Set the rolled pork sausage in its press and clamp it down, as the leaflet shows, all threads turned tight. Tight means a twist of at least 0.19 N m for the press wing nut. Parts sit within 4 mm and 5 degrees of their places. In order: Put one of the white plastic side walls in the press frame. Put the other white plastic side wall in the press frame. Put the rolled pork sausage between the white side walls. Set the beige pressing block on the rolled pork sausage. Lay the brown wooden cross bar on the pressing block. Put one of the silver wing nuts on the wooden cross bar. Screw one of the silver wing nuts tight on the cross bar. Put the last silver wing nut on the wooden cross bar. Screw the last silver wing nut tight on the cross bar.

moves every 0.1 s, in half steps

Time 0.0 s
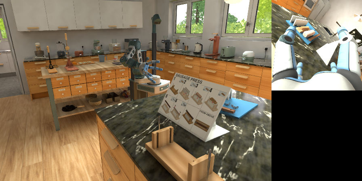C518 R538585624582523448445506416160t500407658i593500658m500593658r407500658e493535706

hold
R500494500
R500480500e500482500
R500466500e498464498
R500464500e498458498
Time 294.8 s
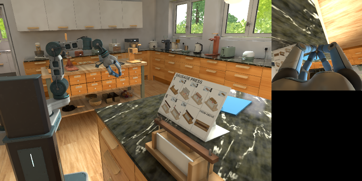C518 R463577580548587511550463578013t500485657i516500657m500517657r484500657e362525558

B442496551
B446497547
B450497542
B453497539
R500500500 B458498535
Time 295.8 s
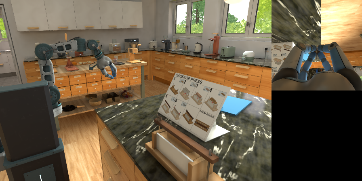C518 R455577570543587524525463589013t500485657i516500657m500517657r484500657e364525519

B488499508
B494499504
hold
R500500502
hold
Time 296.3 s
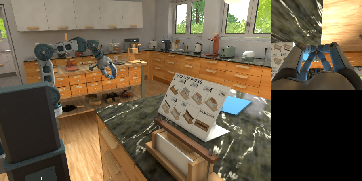C518 R456577569543587525524463590013t500485657i516500657m500517657r484500657e366525516

R500500500
hold
hold
hold
hold
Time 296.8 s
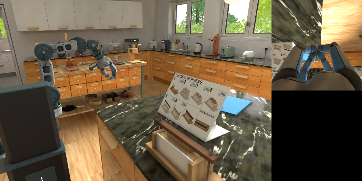C518 R455577569543587525524463590013t500485657i516500657m500517657r484500657e365525516

hold
B500500500
B498500500
B492500500
B486500499
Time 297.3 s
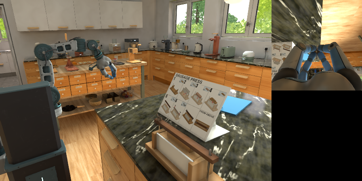C518 R455577569542587525523463590013t500485657i516500657m500517657r484500657e366525515

B480500495
B473500493
B467501492
B462501491
B456501492
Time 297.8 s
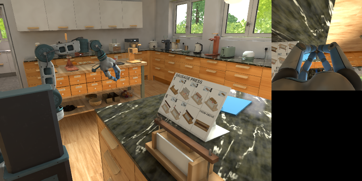C518 R465577554542587525523463590013t500485657i516500657m500517657r484500657e374525502

B451501494
B447502494
B442502494
B438502496
B435502498
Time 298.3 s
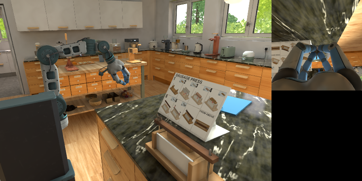C518 R483577526543587525524463590013t500485657i516500657m500517657r484500657e391525477

B433502499
B431501501
B429501502
B427501501
B427501501
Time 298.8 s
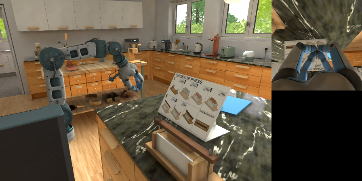C518 R504577493543587525525463589013t500485657i516500657m500517657r484500657e411525444

B427501501
B428501501
B429501501
B431501502
B434500502
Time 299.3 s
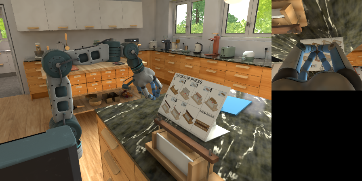C518 R524577459543587524525463589013t500485657i516500657m500517657r484500657e432525411

B437500502
B439500500
B443500499
B448500500
B453500500
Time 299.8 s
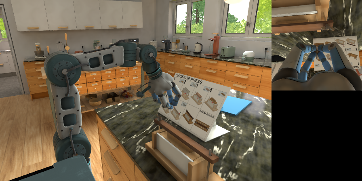C518 R540577433543587525525463589013t500485657i516500657m500517657r484500657e448525383

B458500500
B463500499
B469500499
B475500500
B481500500
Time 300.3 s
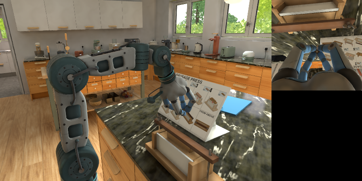C518 R549577418543587525525463589013t500485657i516500657m500517657r484500657e458525367

B488500500
B495500499
hold
Ri484501491m501482490r517501491
Ri484501491m501482490r517501491
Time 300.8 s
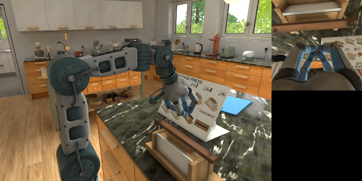C518 R550577416543587525525463589013t500485657i516500657m500517657r484500657e460525364

Ri484501491m501482490r517501491
Ri484501491m501482490r517501491
Ri484501491m501482490r517501491
Ri484501491m501482490r517501491
Ri484501491m501482490r517501491
Ri484501491m501482490r517501491
Ri484501491m501482490r517501491
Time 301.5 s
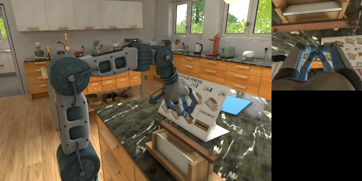C518 R551577416543587524525463589013t500485657i516500657m500517657r484500657e460525364

R502500494i484501491m501482490r517501491
R507502478i484501491m501482490r517501491
R516502455496500498500i484501491m501482490r517501491
R525500425492500498500i484501491m501482490r517501491
R532500407488502499500i484501491m501482490r517501491
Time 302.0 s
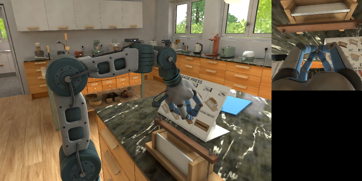C518 R554577407544587522524465590013t500485657i516500657m500517657r484500657e460525362

R534500405484502507500i484501491m501482490r517501491
R532500419479502517500i484501491m501482490r517501491
R527502437481500527500i484501491m501482490r517501491
R522506449484500533500i484501491m501482490r517501491
R520512455486500537500i484501491m501482490r517501491
